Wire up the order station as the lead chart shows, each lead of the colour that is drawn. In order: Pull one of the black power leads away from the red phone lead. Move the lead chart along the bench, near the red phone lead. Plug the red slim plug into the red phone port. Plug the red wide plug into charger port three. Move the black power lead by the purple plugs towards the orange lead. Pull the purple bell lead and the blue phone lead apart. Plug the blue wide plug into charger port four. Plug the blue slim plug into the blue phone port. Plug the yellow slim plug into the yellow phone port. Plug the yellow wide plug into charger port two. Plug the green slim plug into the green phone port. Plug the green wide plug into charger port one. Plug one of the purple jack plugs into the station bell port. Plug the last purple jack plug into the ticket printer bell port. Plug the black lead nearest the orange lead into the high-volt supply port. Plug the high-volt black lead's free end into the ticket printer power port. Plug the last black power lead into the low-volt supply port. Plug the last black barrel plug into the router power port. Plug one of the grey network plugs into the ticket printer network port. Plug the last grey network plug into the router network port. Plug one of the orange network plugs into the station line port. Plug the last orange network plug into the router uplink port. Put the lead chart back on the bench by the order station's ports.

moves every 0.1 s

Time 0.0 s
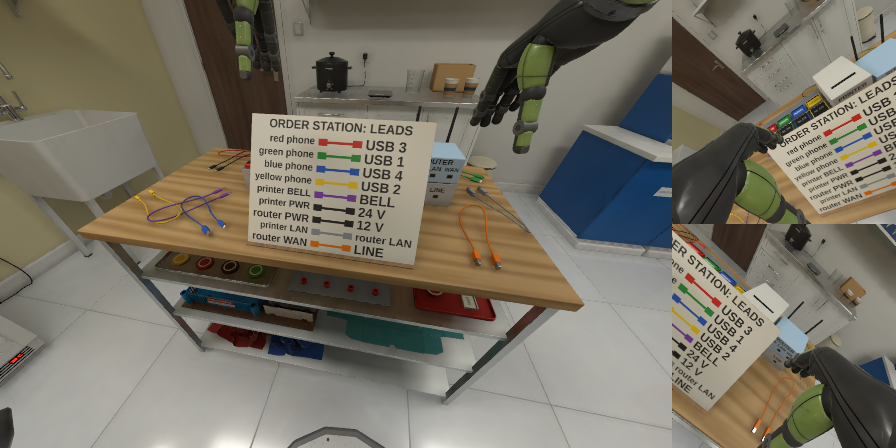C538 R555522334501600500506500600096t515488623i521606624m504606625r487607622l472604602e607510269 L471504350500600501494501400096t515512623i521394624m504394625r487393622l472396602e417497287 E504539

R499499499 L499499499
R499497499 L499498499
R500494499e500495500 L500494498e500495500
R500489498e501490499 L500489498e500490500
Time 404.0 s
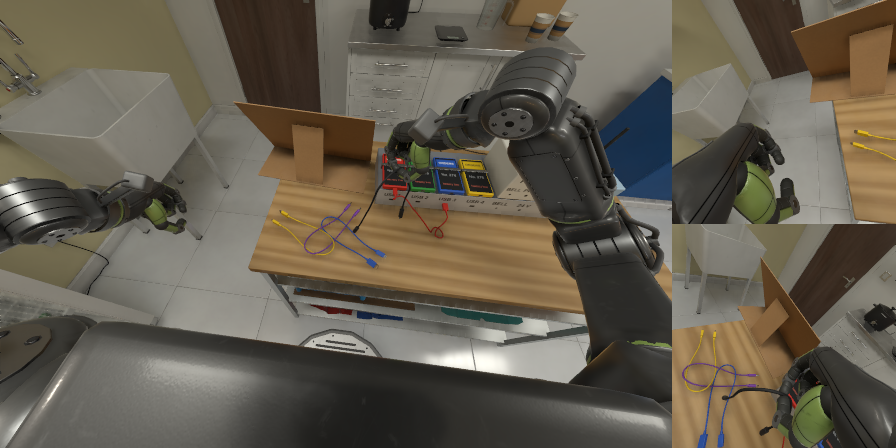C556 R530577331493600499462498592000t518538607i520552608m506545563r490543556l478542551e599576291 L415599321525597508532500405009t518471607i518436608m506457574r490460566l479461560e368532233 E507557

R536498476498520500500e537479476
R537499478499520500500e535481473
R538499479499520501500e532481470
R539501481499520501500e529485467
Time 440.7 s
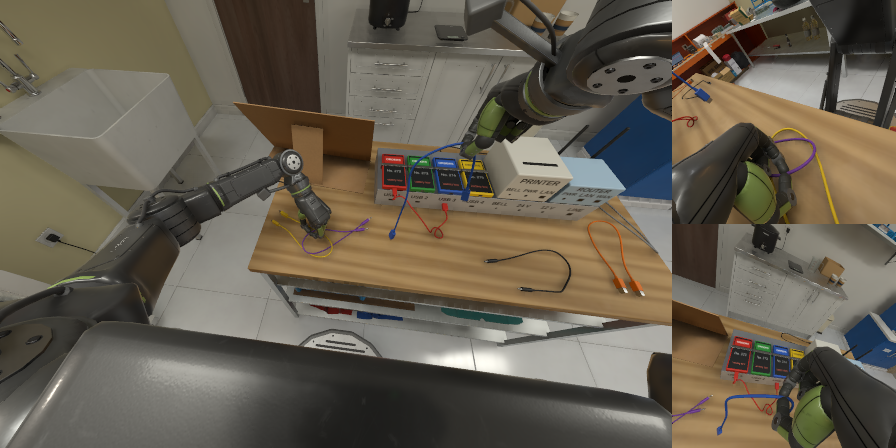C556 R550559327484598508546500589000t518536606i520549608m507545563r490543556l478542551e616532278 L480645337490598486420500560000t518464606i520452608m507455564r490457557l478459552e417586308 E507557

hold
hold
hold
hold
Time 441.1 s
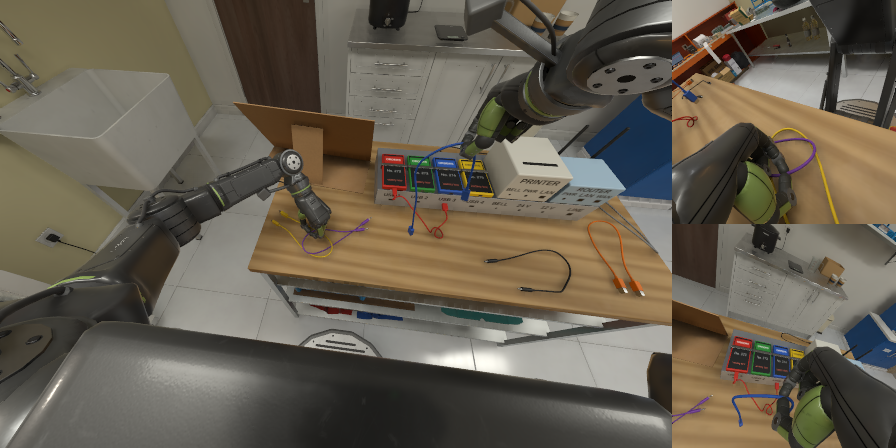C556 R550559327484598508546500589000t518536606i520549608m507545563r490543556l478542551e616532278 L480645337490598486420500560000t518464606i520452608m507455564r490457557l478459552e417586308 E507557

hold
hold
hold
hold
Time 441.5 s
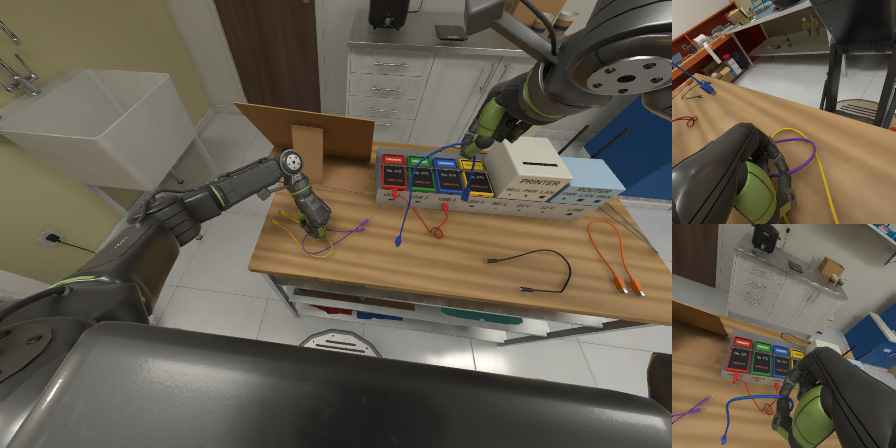C556 R550559327484598508546500589000t518536606i520549608m507545563r490543556l478542551e616532278 L480645337490598486420500560000t518464606i520452608m507455564r490457557l478459552e417586308 E507557

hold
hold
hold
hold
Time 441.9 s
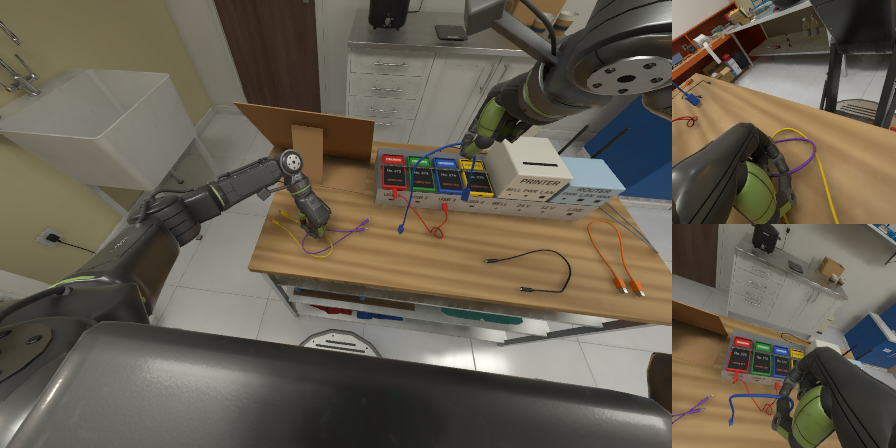C556 R550559327484598508546500589000t518536606i520549608m507545563r490543556l478542551e616532278 L480645337490598486420500560000t518464606i520452608m507455564r490457557l478459552e417586308 E507557

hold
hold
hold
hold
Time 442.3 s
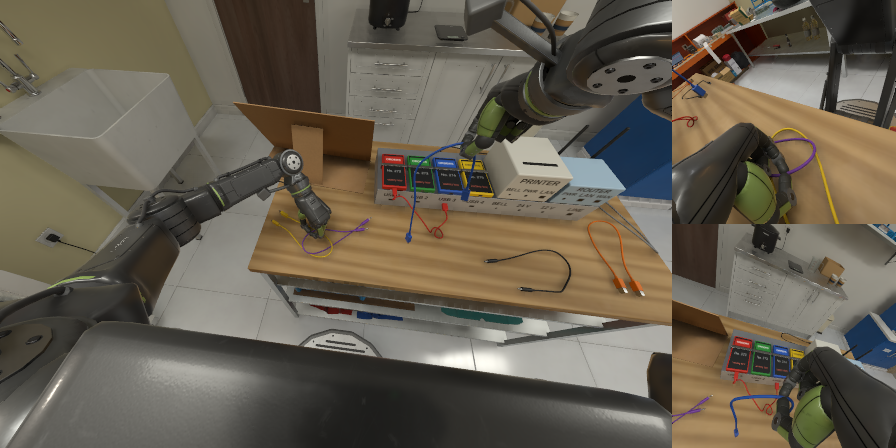C556 R550559327484598508546500589000t518536606i520549608m507545563r490543556l478542551e616532278 L480645337490598486420500560000t518464606i520452608m507455564r490457557l478459552e417586308 E507557

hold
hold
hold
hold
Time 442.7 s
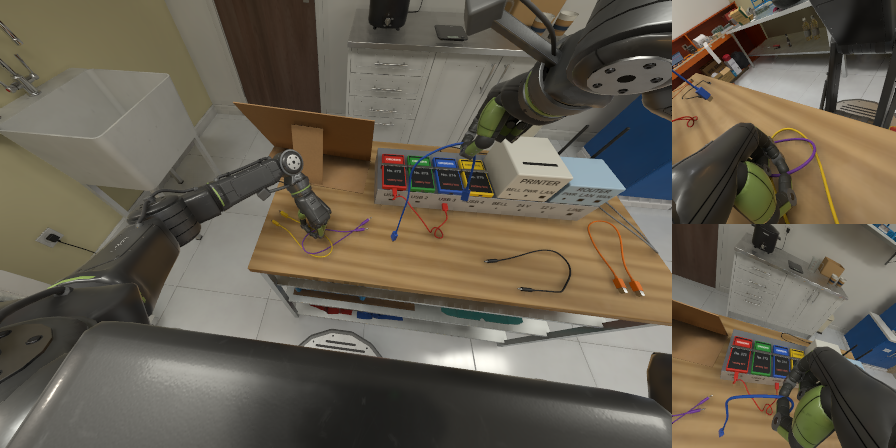C556 R550559327484598508546500589000t518536606i520549608m507545563r490543556l478542551e616532278 L480645337490598486420500560000t518464606i520452608m507455564r490457557l478459552e417586308 E507557

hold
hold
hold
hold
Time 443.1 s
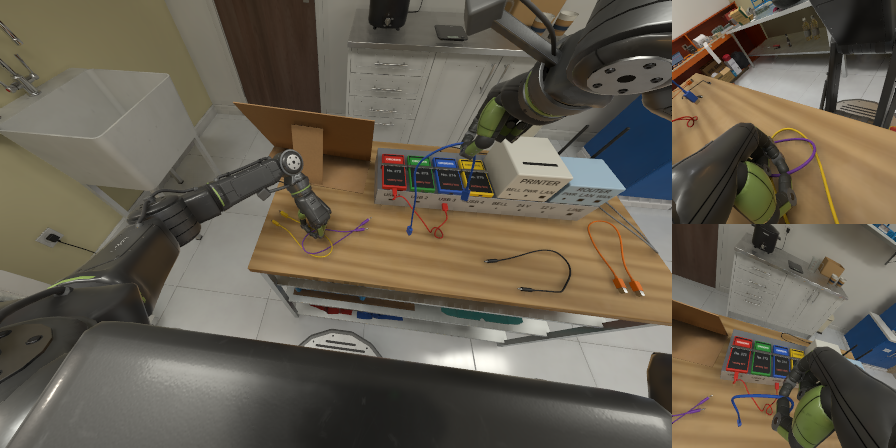C556 R550559327484598508546500589000t518536606i520549608m507545563r490543556l478542551e616532278 L480645337490598486420500560000t518464606i520452608m507455564r490457557l478459552e417586308 E507557

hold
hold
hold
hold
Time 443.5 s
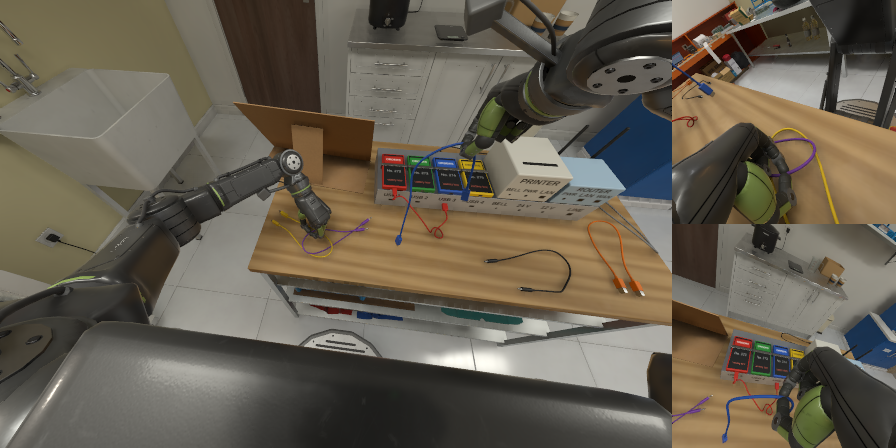C556 R550559327484598508546500589000t518536606i520549608m507545563r490543556l478542551e616532278 L480645337490598486420500560000t518464606i520452608m507455564r490457557l478459552e417586308 E507557

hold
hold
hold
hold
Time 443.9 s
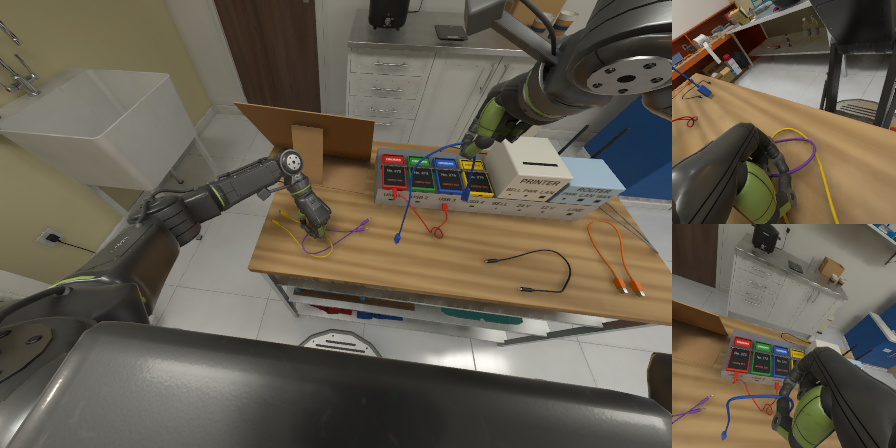C556 R550559327484598508546500589000t518536606i520549608m507545563r490543556l478542551e616532278 L480645337490598486420500560000t518464606i520452608m507455564r490457557l478459552e417586308 E507557

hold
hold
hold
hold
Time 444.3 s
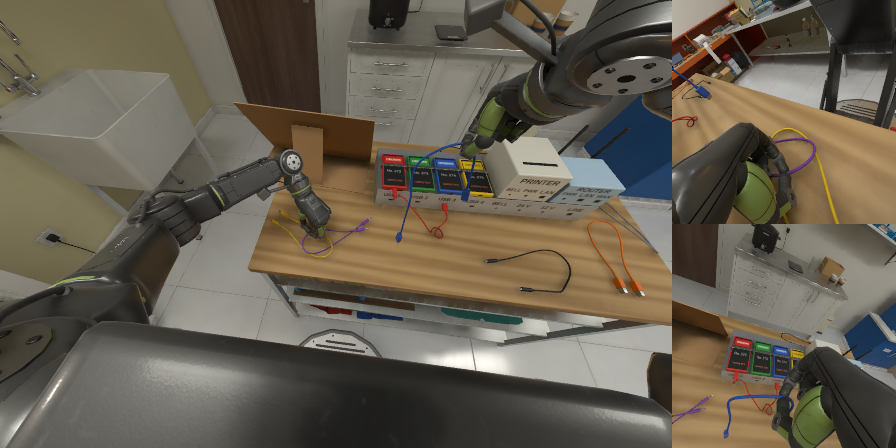C556 R550559327484598508546500589000t518536606i520549608m507545563r490543556l478542551e616532278 L480645337490598486420500560000t518464606i520452608m507455564r490457557l478459552e417586308 E507557

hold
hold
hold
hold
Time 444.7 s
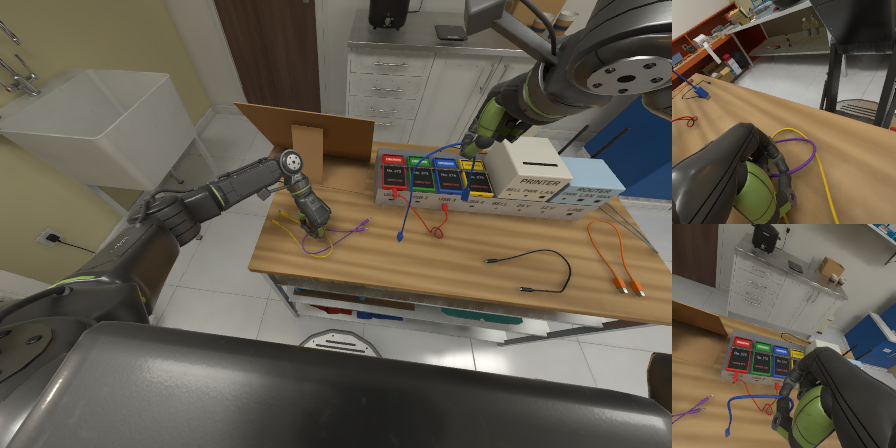C556 R550559327484598508546500589000t518536606i520549608m507545563r490543556l478542551e616532278 L480645337490598486420500560000t518464606i520452608m507455564r490457557l478459552e417586308 E507557

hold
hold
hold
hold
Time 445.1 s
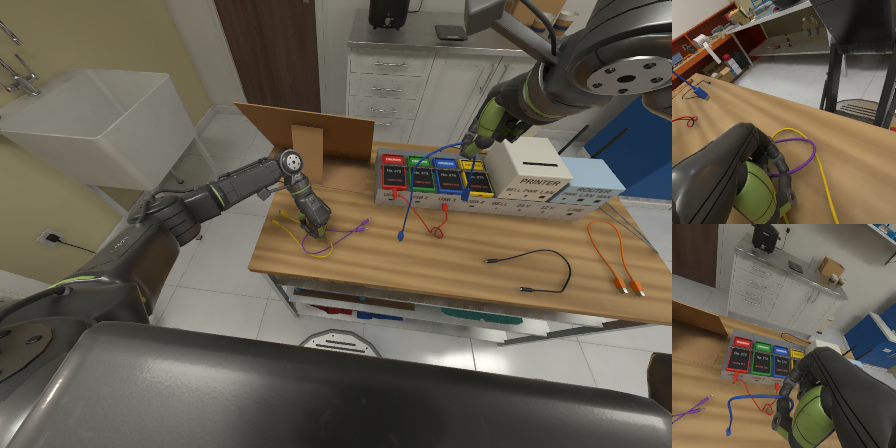C556 R550559327484598508546500589000t518536606i520549608m507545563r490543556l478542551e616532278 L480645337490598486420500560000t518464606i520452608m507455564r490457557l478459552e417586308 E507557

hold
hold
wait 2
R506499498 L500492498t500495498
R514499497 L499485497
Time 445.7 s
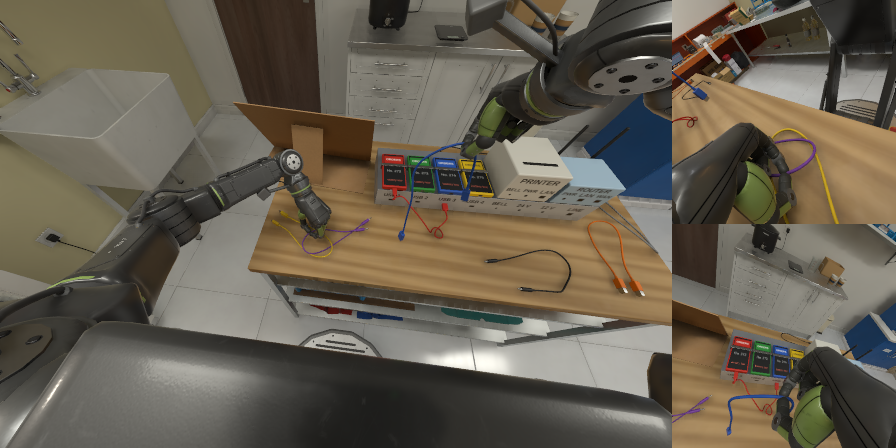C556 R552559327484598508546500589000t518536606i520549608m507545563r490543556l478542551e617533277 L480644337490598486420500560000t518464606i520452608m507455564r490457557l478459552e417586308 E507557

R519499496 L499481496m500500499
R522498495 L500481496i501506496
R524498495 L499481496
R524499496 L499481496r500499499l500500499
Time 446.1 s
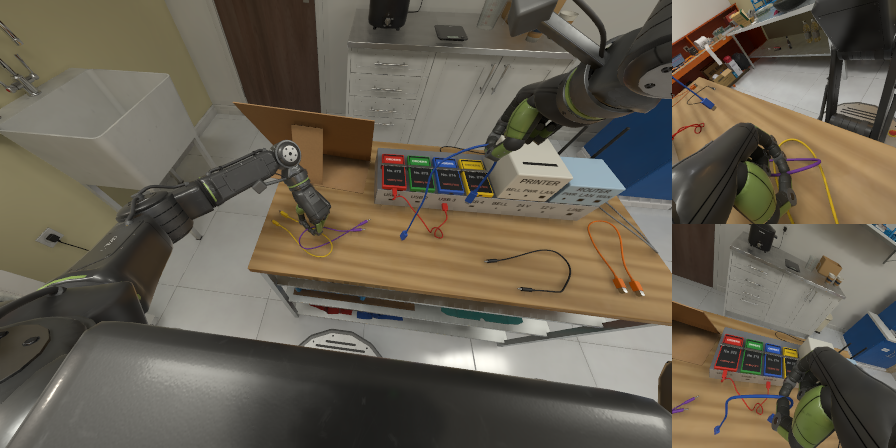C556 R561559326484598508546500589000t518536606i520549608m507545563r490543556l478542551e622536269 L480636336490598486420500560000t518464606i521452608m507455563r490457557l478459552e414584308 E507557

R524499496 L499481496
R524499496 L499481496t500494498
R524499496501500500500 L499481496
R523499496 L500481496
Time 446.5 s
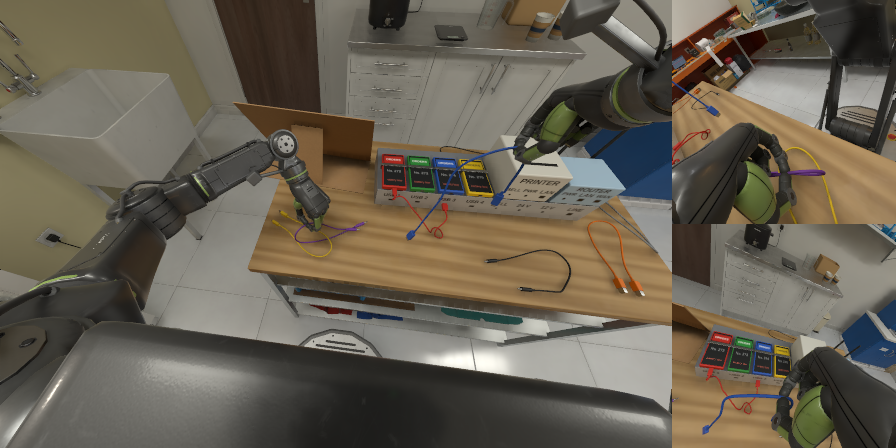C556 R572559325484598508546500589000t518536606i520549608m507545563r490543556l478542551e627539259 L479628334490598486420500560000t518464606i521452608m507455563r490457556l478459551e412581308 E507557

R523499496 L500480496
R524499496 L500481496
R524498496 L500481496
R523498496 L500481496
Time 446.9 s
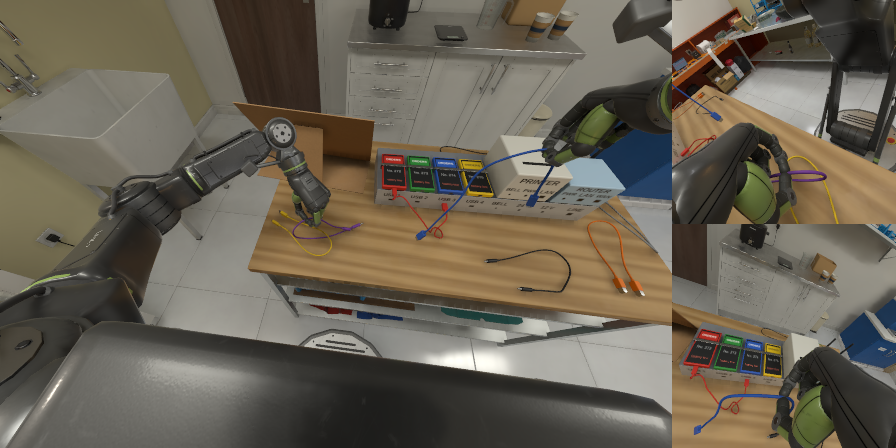C556 R582559324484598508546500589000t518536606i520549608m507545563r490543556l478542551e630541250 L480620333490598486420500560000t518464606i521452608m507455563r490457556l478459551e411579309 E507557

R523498496 L500481496
R524499495500500499500 L500481496
R524499496 L500480496
R523499496 L500481496
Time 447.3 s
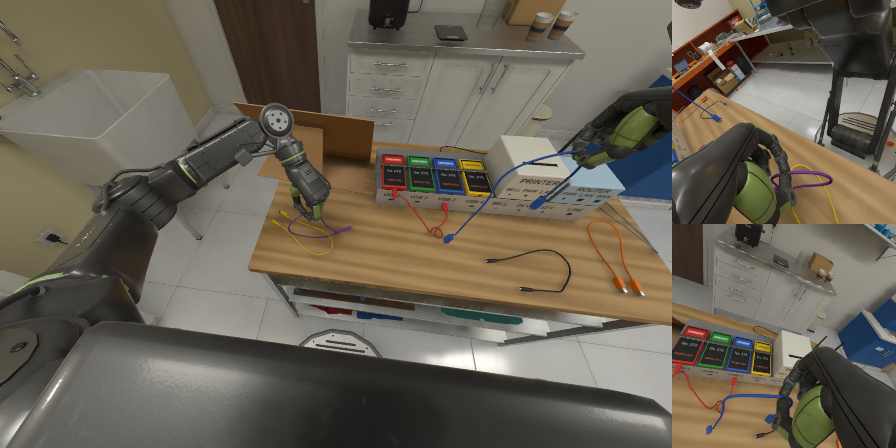C556 R593559322485599508546500589000t518536606i520549608m507545563r490543556l478542551e632543241 L480612332490598486420500560000t518464606i521452608m507455563r490457556l478459551e410576310 E507557

R522498496 L500481495e499490504
R521498496 L500481495
R519498496 L499481496
R516499497 L499482497
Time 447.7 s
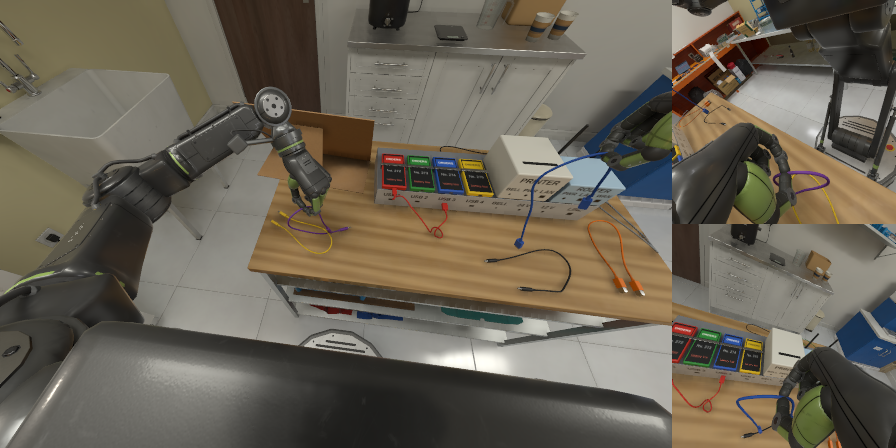C556 R603559321484598508546500589000t518536606i520549608m507545563r490543556l478542551e632544235 L481604330490598486420500560000t518464606i521452608m507455563r490457556l478459551e409572311 E507557

R512499498 L499484497
R509499498 L500487496
R504498498 L500492497
L499497499
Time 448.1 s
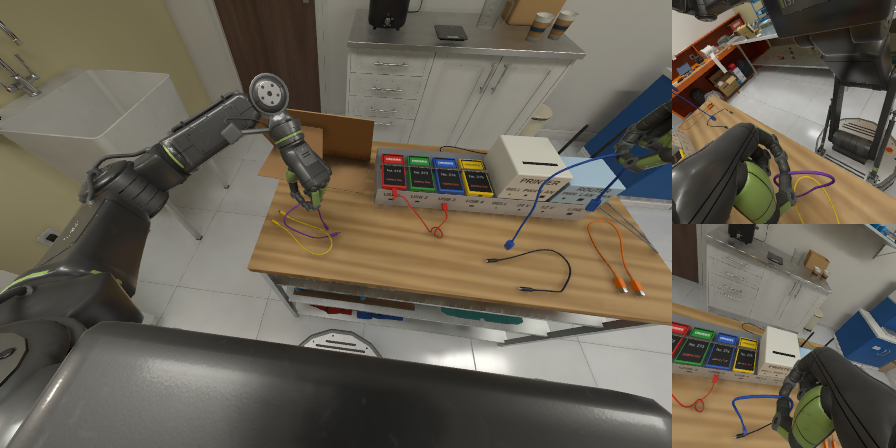C556 R607559321485598508546500589000t518536606i520549608m507545563r490543556l478542551e632544232 L481599329490598486420500560000t518464606i521452608m507455563r490457556l478459551e409570312 E507557

hold
hold
hold
hold
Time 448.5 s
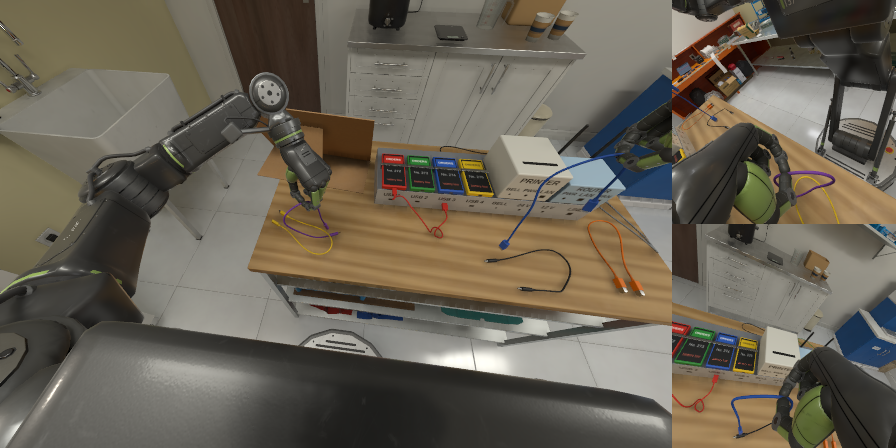C556 R607559321485599508546500589000t518536606i520549608m507545563r490543556l478542551e632544232 L481599329490598486420500560000t518464606i521452608m507455563r490457556l478459551e409570312 E507557

L498499499
R497498499
hold
hold
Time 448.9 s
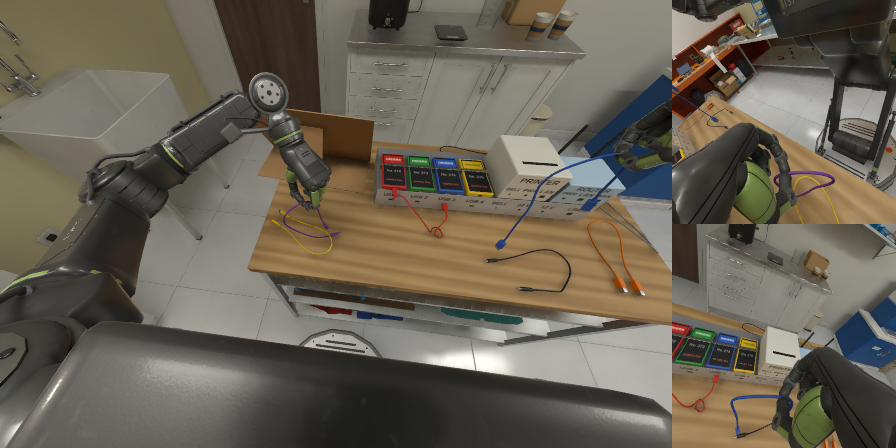C556 R607558321485599508546500589000t518536606i520549608m507545563r490543556l478542551e632544233 L481599329490598486420500560000t518464606i521452608m507455563r490457556l478459551e409570312 E507557

R498499499
hold
hold
hold
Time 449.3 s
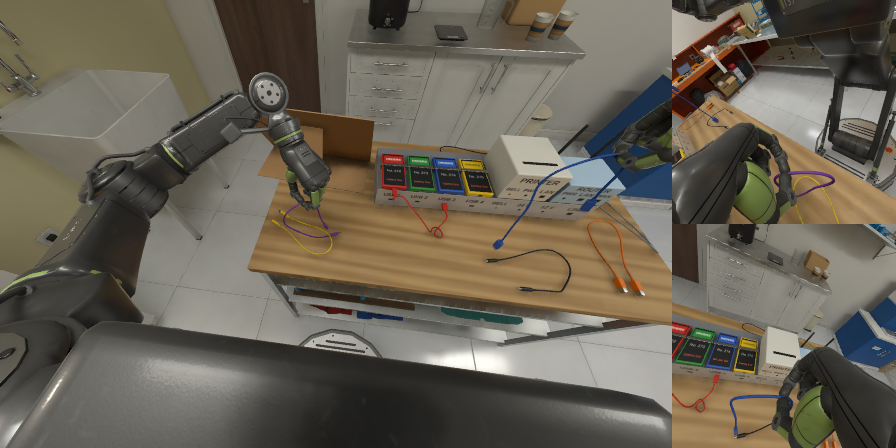C556 R607559321485599508546500589000t518536606i520549608m507545563r490543556l478542551e632544233 L481599329490598486420500560000t518464606i521452608m507455563r490457556l478459551e409570312 E507557

hold
hold
hold
hold
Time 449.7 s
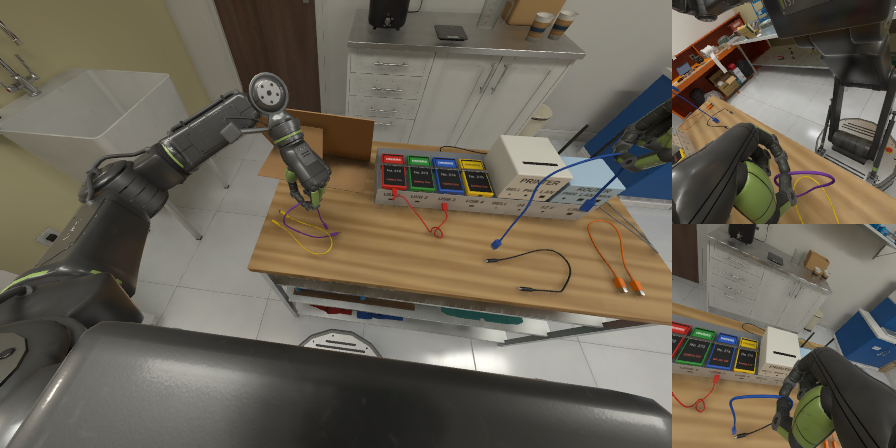C556 R607559321485599508546500589000t518536606i520549608m507545563r490543556l478542551e632544233 L481599329490598486420500560000t518464606i521452608m507455563r490457556l478459551e409570312 E507557

hold
hold
hold
hold
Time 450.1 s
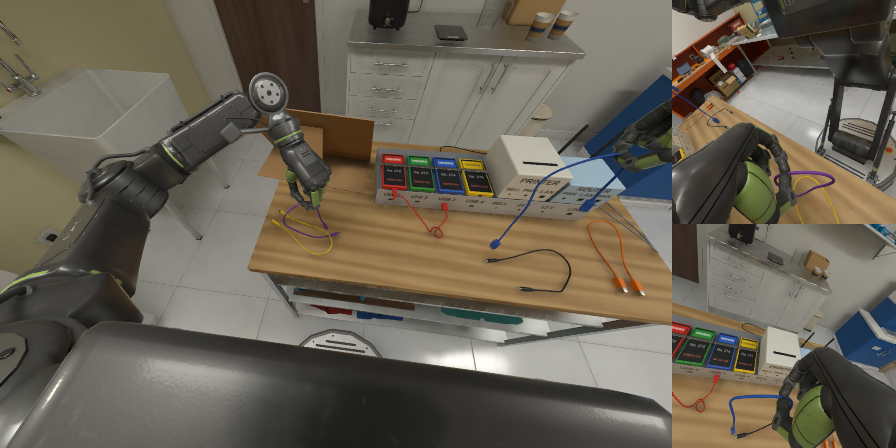C556 R607559321485599508546500589000t518536606i520549608m507545563r490543556l478542551e632544233 L481599329490598486420500560000t518464606i521452608m507455563r490457556l478459551e409570312 E507557

hold
hold
hold
hold
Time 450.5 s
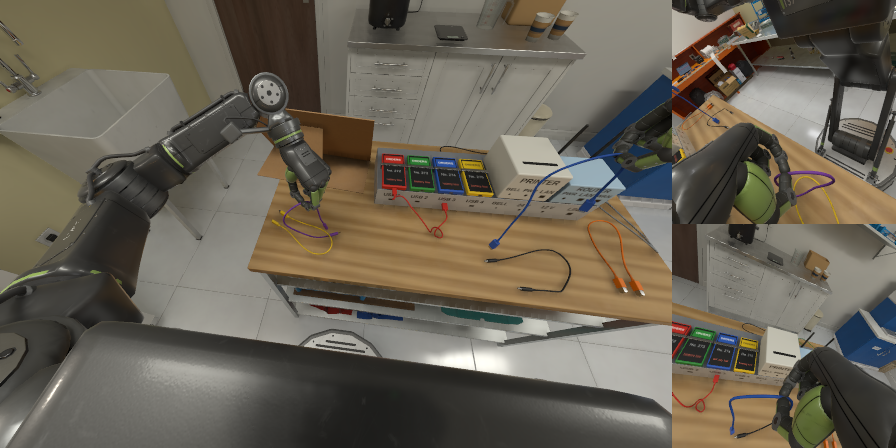C556 R607559321485599508546500589000t518536606i520549608m507545563r490543556l478542551e632544233 L481599329490598486420500560000t518464606i521452608m507455563r490457556l478459551e409570312 E507557

hold
L496493499
L493486500
L492482500
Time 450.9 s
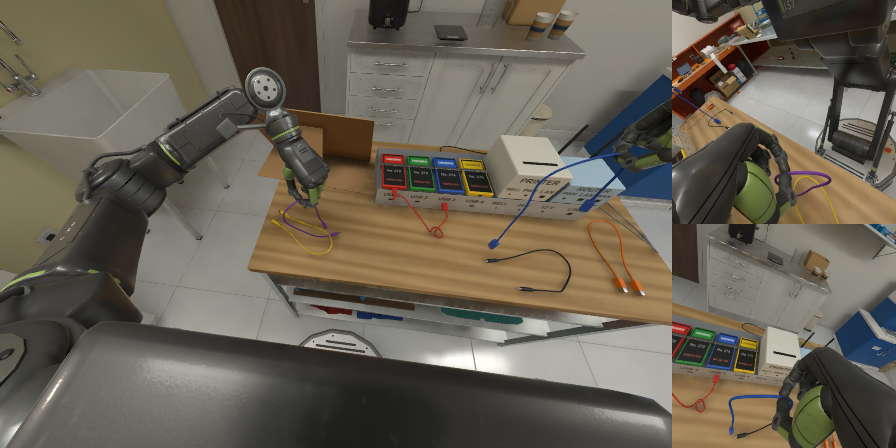C556 R607559321485599508546500589000t518536606i520549608m507545563r490543556l478542551e632544233 L479596329490598486420500560000t518464606i521452608m507455563r490457556l478459551e408569312 E507557

L493482500
L493482500
L493482500
L494482500
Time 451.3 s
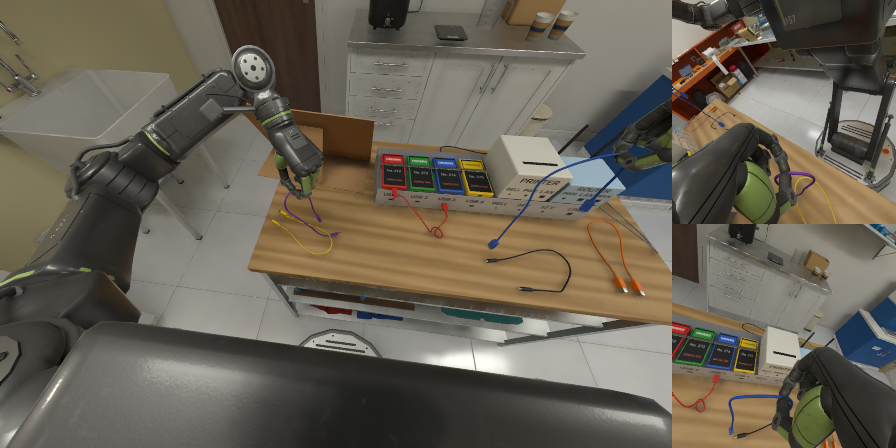C556 R607559321485599508546500589000t518536606i520549608m507545563r490543556l478542551e632544233 L477588330490598486420500560000t518464606i521452608m507455563r490457556l478459551e407566312 E507557

L494481500
L495481500e500487503
L496480501e499482503
L497480500e499480503
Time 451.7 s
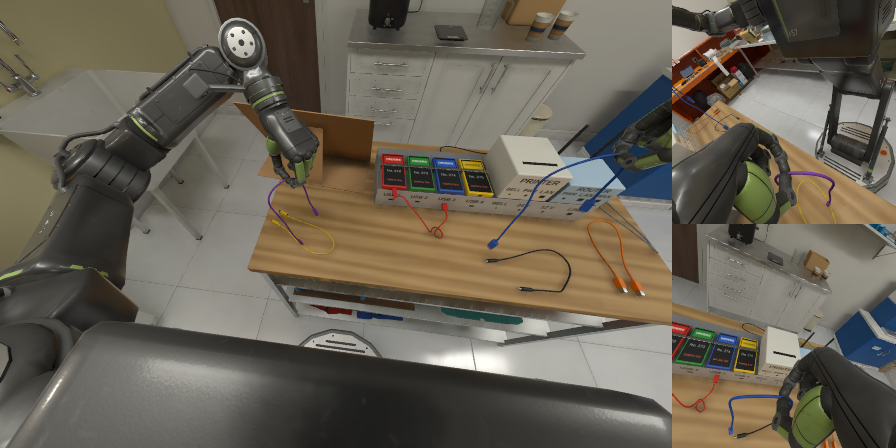C556 R607559321485599508546500589000t518536606i520549608m507545563r490543556l478542551e632544233 L475580330490598486420500560000t518464606i521452608m507455563r490457556l478459551e407560313 E507557

L498480500e501484503
L498479501
L498479501
L498481500e501484502
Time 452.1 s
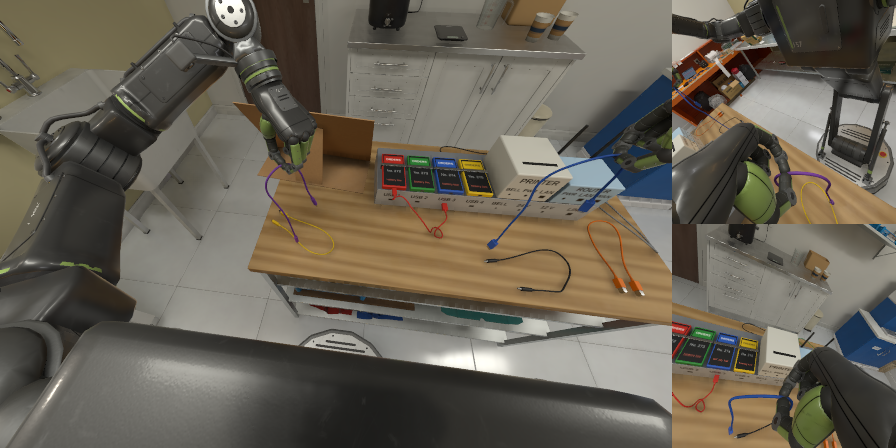C556 R607559321485599508546500589000t518536606i520549608m507545563r490543556l478542551e632544233 L475572331490598486420500560000t518464606i521452608m507455563r490457556l478459551e407554314 E507557

L498484500e501482502
L498490500e501490501
L499496499e500496500
R499499499
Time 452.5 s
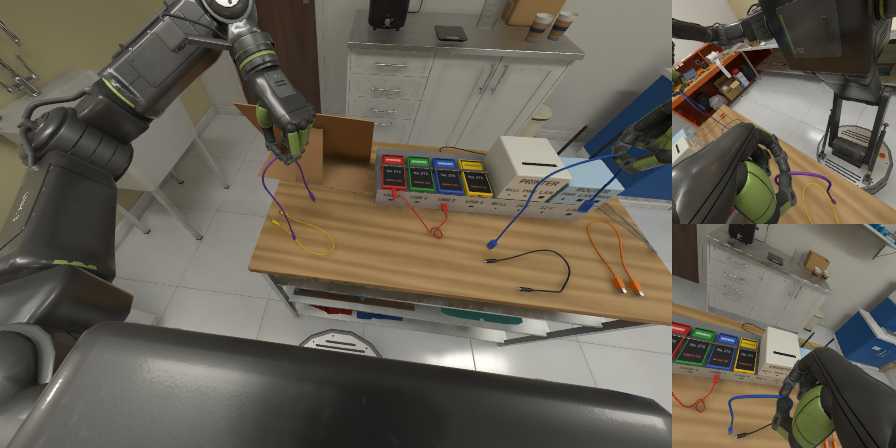C556 R607559321485599508546500589000t518536606i520549608m507545563r490543556l478542551e632544233 L475568331490598486420500560000t518464606i521452608m507455563r490457556l478459551e407550314 E507557

hold
hold
hold
hold
hold
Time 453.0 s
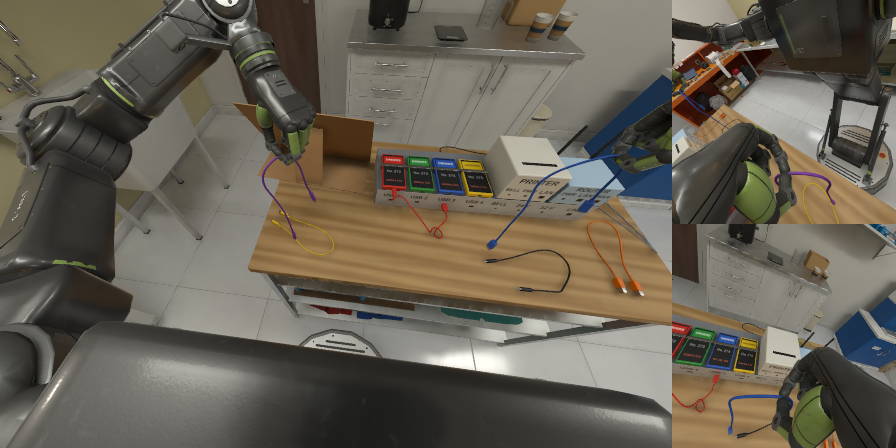C556 R607559321485599508546500589000t518536606i520549608m507545563r490543556l478542551e632544232 L475568331490598486420500560000t518464606i521452608m507455563r490457556l478459551e407550314 E507557

L506502497500497500500
L515505496501494500500
L521507494501493500500
L524508493500491500500
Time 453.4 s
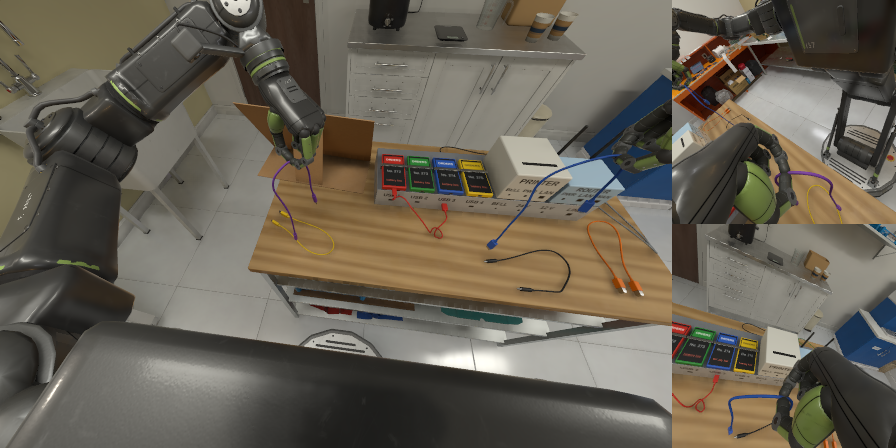C556 R607559321485599508546500589000t518536606i520549608m507545563r490543556l478542551e632544232 L481570330490598486416500554000t518464606i521452608m507455563r490457556l478459551e409551315 E507557

L525509493500490500500
L525509494500490500500
L525508493500490499500t500494497
L525508493500490499500
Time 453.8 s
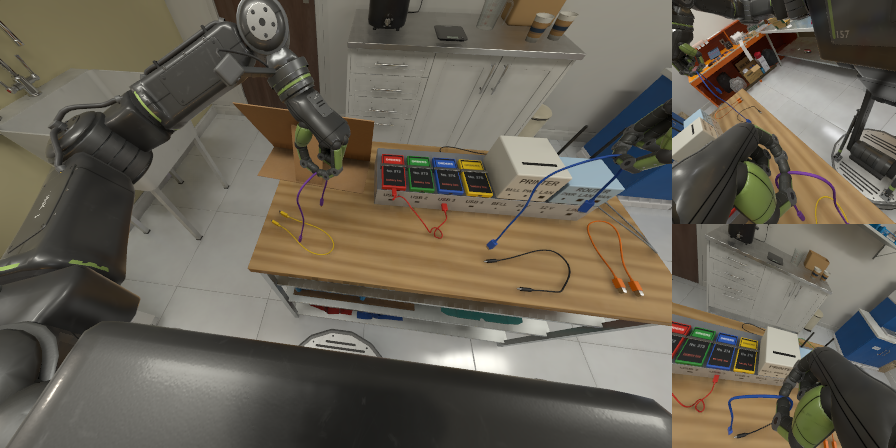C556 R607559321485599508546500589000t518536606i520549608m507545563r490543556l478542551e632544232 L492574328492598484409500541000t518464606i521452608m507455563r490457556l478459551e412553317 E507557

L525508493501491500500e509499504
L525509493501491500500
L525509494500491499500
L525511494500492499500
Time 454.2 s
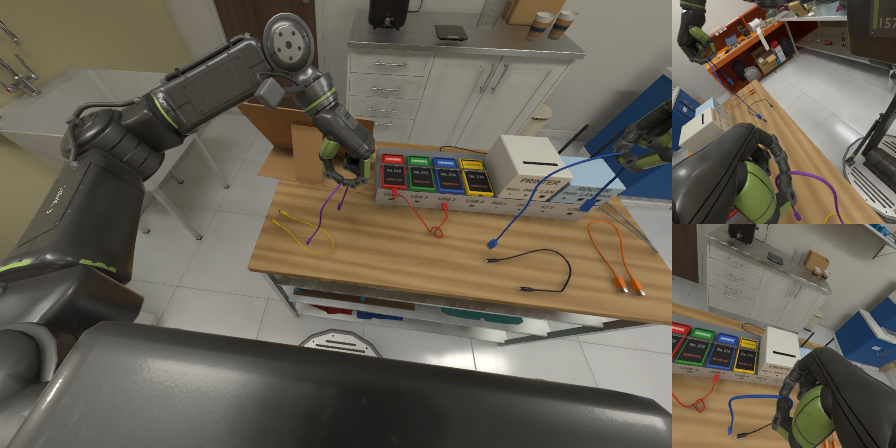C556 R607558321485599508546500589000t518536606i520549608m507545563r490543556l478542551e632544233 L504578325495598483404500528000t518464606i521452608m507455563r490457556l478459551e416553318 E507557

L524515494501493500500
L524518494501494500500
L523521495500496499500
L522522496500498499500
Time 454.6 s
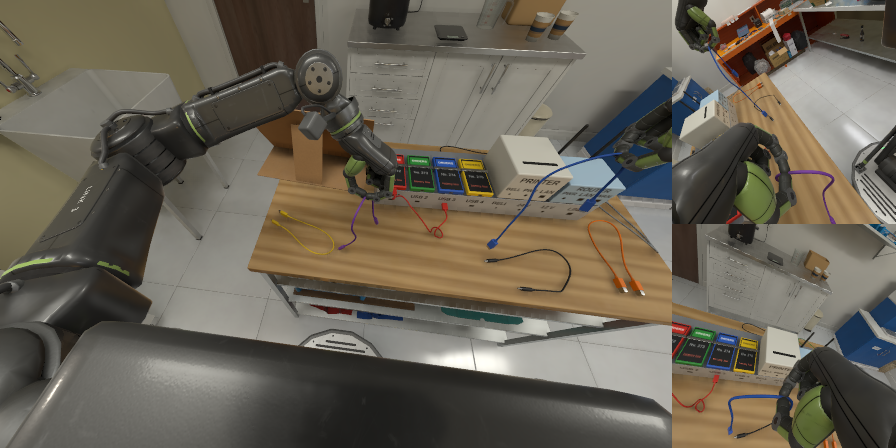C556 R607558321485599508546500589000t518536606i520549608m507545563r490543556l478542551e632544233 L515586323496598483402499520000t518464606i521452608m507455563r490457556l478459551e423556320 E507557

L521523497500498499500
L521524496
L521524496501498500500e519508502
L522523496501498500500e518508501
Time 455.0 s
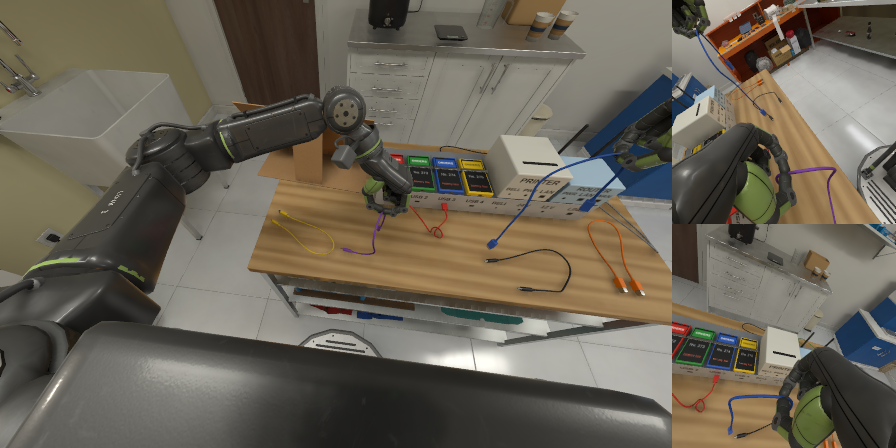C556 R607559321485599508546500589000t518536606i520549608m507545563r490543556l478542551e632544233 L525597322496598482401499517000t518464606i521452608m507455563r490457556l478459551e430561321 E507557

L521522496e518511500
L521524495500499499500e520511500
L521523496500498499500e520511499
L522523496501498500500
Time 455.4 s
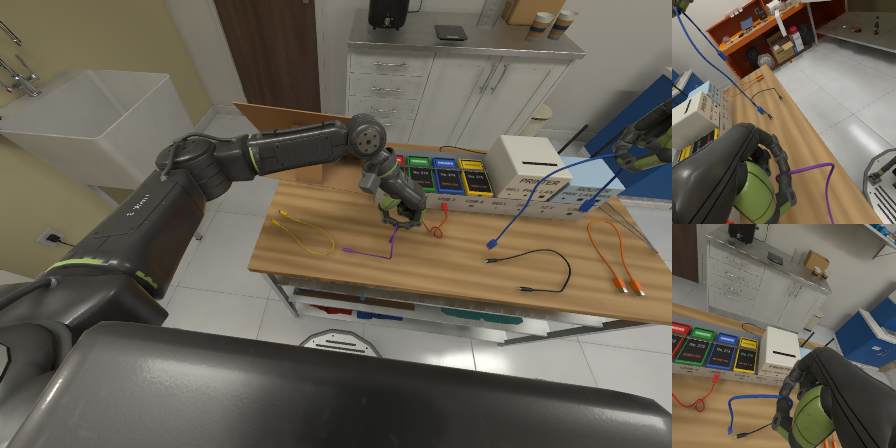C556 R607559321485599508546500589000t518536606i520549608m507545563r490543556l478542551e632544233 L535608321497598482401500515000t518464606i521452608m507455563r490457556l478459551e439566321 E507557

L521524496501498500500t500493497i500507495
L521524496t500495498i500505496
L521523496500498499500
L522523496i501506496
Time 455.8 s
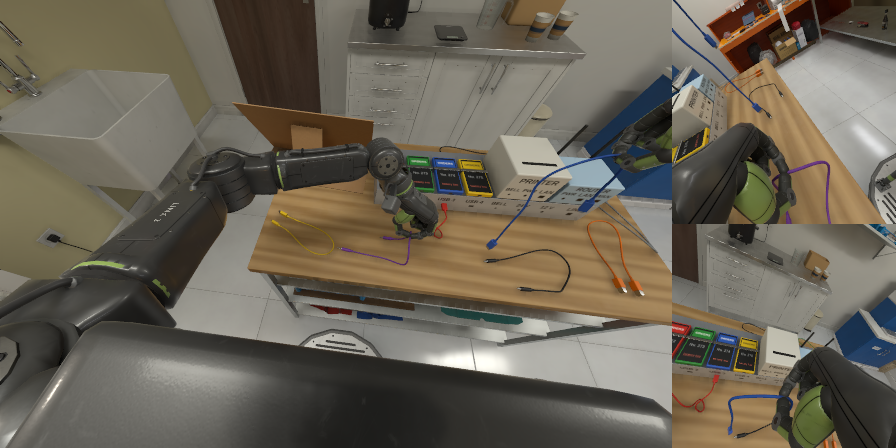C556 R607559321485599508546500589000t518536606i520549608m507545563r490543556l478542551e632544233 L545619320497598482401500512000t518464606i519451608m507455563r490457556l478459551e448572320 E507557

L522523496501498500500
L521523496501498500500t501493497i502507495
L521523496t501492496i502508494
L520522496500499499500t501491496i502509494
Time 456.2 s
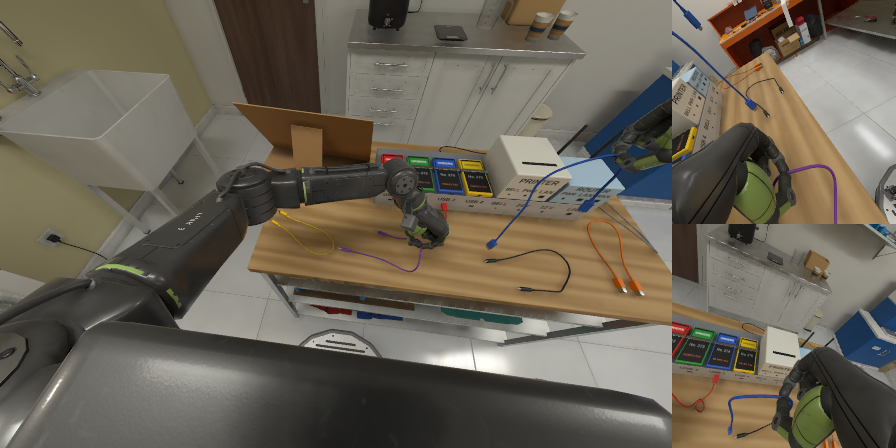C556 R606559321485599508546500589000t518536606i520549608m507545563r490543556l478542551e632544233 L555629319497598482401499510000t518464606i519451608m507455563r490457556l478459551e458577316 E507557

L518519496501498499500t501490495i502510493
L515516497t501489494i502511492
L512513498
L509512498500499500500t501492496i502508494e514503494
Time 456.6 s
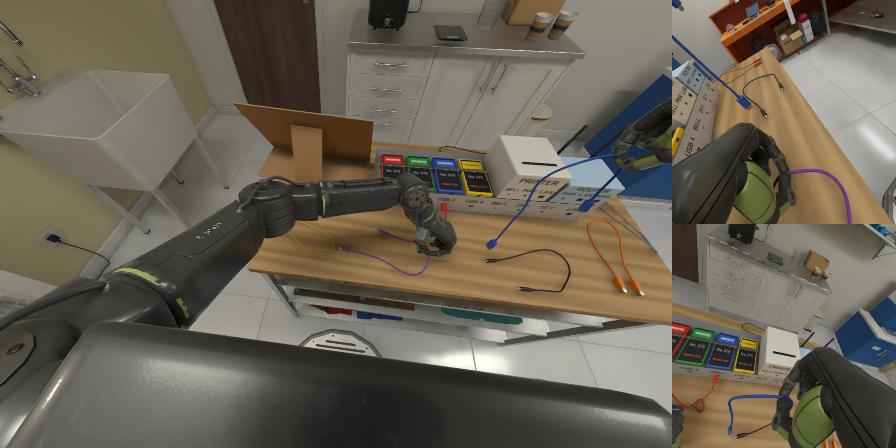C556 R606559321485599508546500589000t518536606i520549608m507545563r490543556l478542551e632544233 L562637318498598482400500509000t518463606i520452607m507455563r490457556l478459551e466581313 E507557

L508511498t500495498i501506496e513502494
L508510499e513503493
L509511498500499499500
L508512498
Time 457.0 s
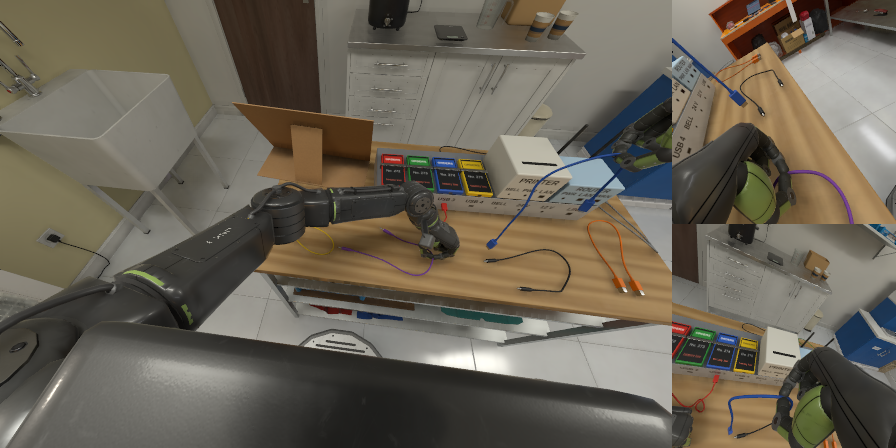C556 R606559321485599508546500589000t518536606i520549608m507545563r490543556l478542551e632544233 L566643318498598482400500507000t518463606i520452607m507455563r490457556l478459551e471582310 E507557

L508511498501499500500
L508510498501499500500
L508510498500499500500
L506509498
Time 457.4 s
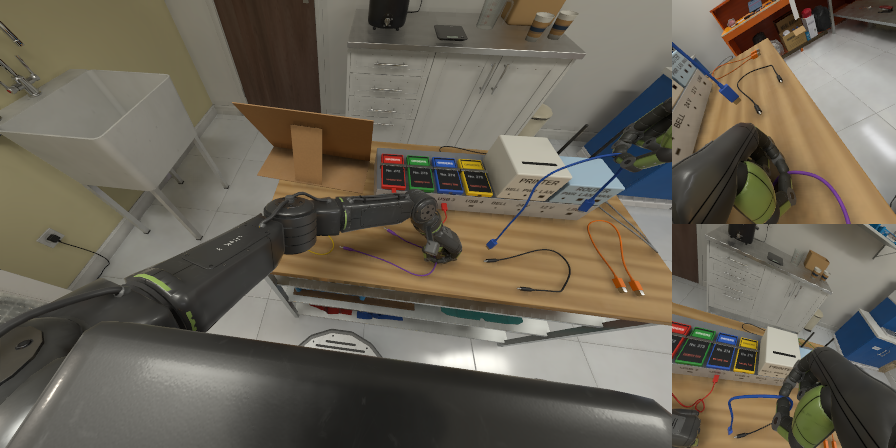C556 R606559321485599508546500589000t518536606i520549608m507545563r490543556l478542551e632544233 L570648317499598482400500506000t518463606i520452607m507455563r490457556l478459551e477584306 E507557

L503504499
hold
Lt500494498
Lt500494497
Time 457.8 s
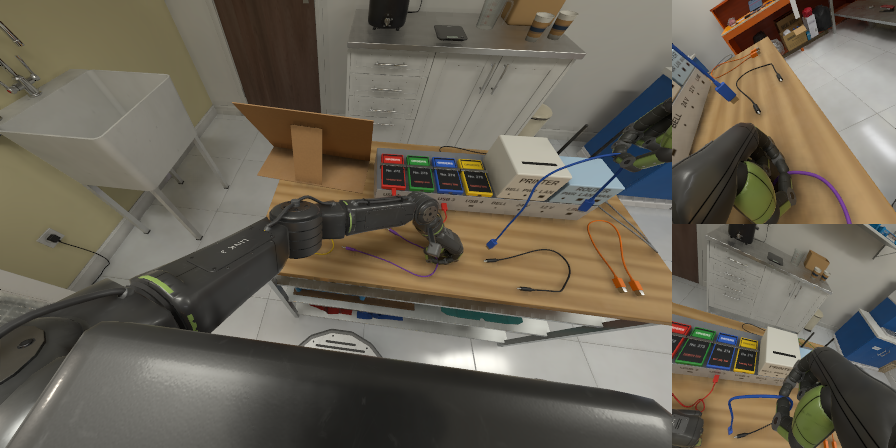C556 R606559321485599508546500589000t518536606i520549608m507545563r490543556l478542551e632544233 L572649317499598482400500505000t518463606i520452607m507455563r490457556l478459551e479585305 E507557

hold
Lt500497498i500501497m500500502r500501502l500501501
L499497499t500499499i500496499m500501507r500502505l501501503
L499496499t499512501i497480501r500504507l501502507
L499494499t499518502i497477501m499501508r500502507l501501505
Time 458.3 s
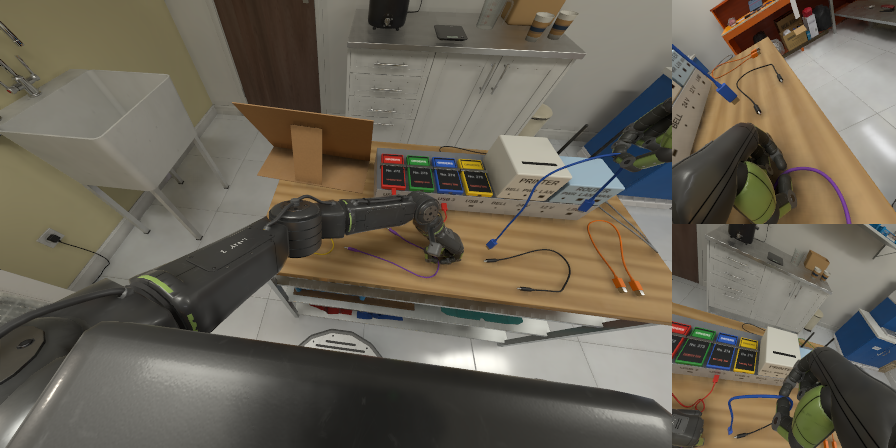C556 R606559321485599508546500589000t518536606i520549608m507545563r490543556l478542551e632544233 L572649317499598482400500505006t517469606i518439608m507456569r490460562l479461556e478584305 E507557

L497491499t499517500i497478499
L496488499t500503500i500496500m500500504r500499503l500500502
L495487500r500500502
L495485499t500496500l500500502
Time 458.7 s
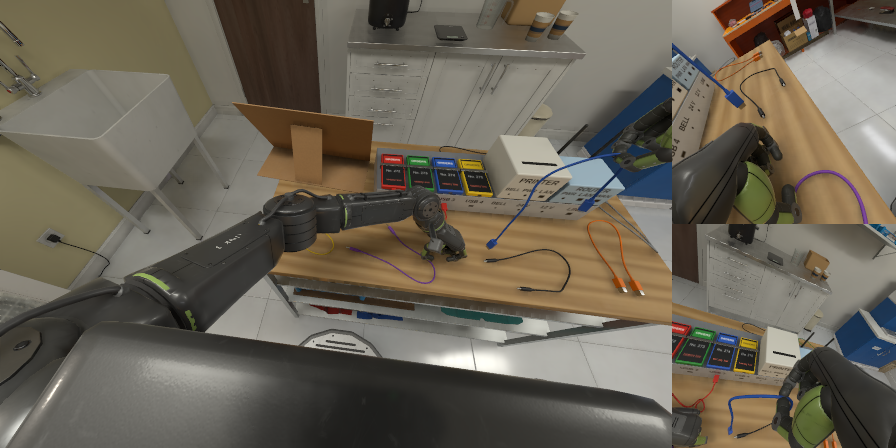C556 R606559321485599508546500589000t518536606i520549608m507545563r490543556l478542551e632544233 L570644317499598482400500505019t517477607i517430608m506457574r490460566l478461558e476583307 E507557

L493483499i500502500
L491480499
L488478498e486488512
L487477498
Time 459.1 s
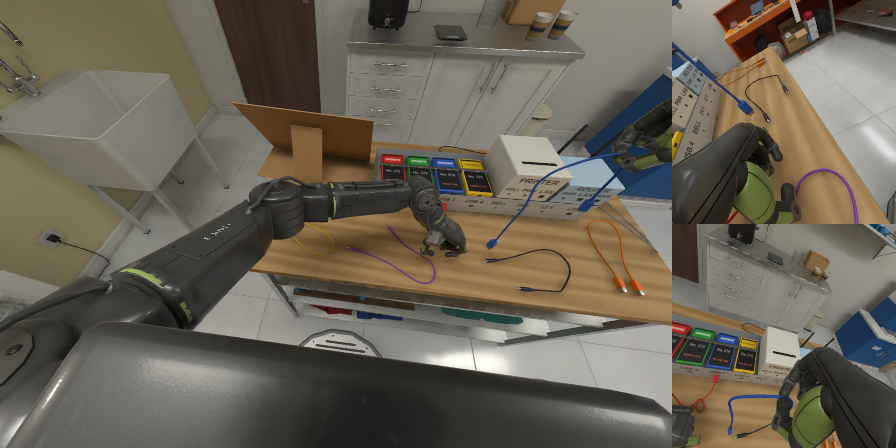C556 R606559321485599508546500589000t518536606i520549608m507545563r490543556l478542551e632544233 L566635317499598483400500505017t517476606i517431608m507457574r490460566l478461559e470579312 E507557

L489480499500499500500
L492485499
L495492498
hold
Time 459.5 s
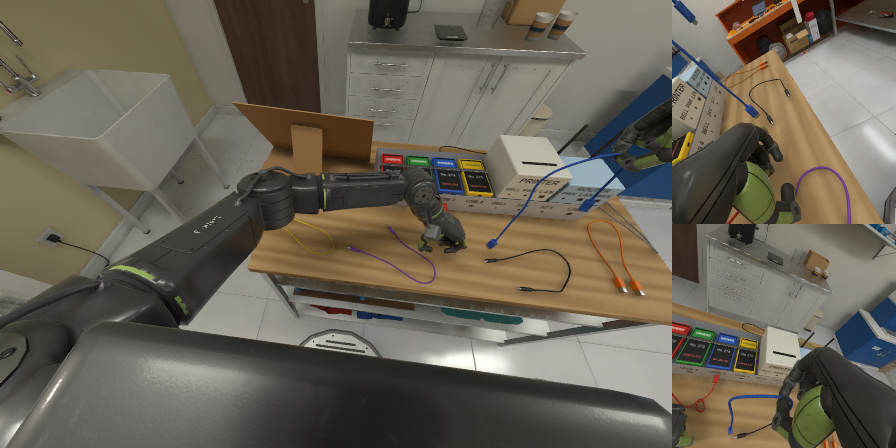C556 R606559321485599508546500589000t518536606i520549608m507545563r490543556l478542551e632544233 L564631317499598482400500504017t517476606i517431608m507457574r490460566l478461559e466576315 E507557

hold
hold
L499488497
L498477496t501497500i501505500
L495469497500499500500
